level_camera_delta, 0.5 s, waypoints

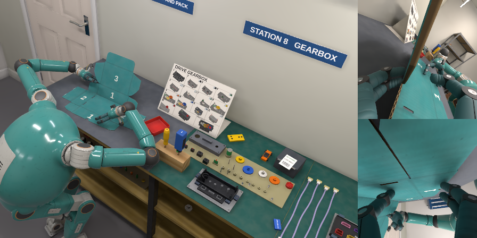R -326 1251 1462, -64 65 41, -59 -7 -80, 92, tips 0 -55 145, 12 54 146, -12 54 147. L -398 1189 1701, 83 12 -54, -34 -66 -67, 46, tips 0 32 129, 12 -29 130, -12 -34 131. Base. Camera 1273, 6 64 76, 100 -9 0

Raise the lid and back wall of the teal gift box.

R500516500498500499502t500496500i500496501m500500500 L470510450527526499497t500500500i500498501m500507498 B500500500
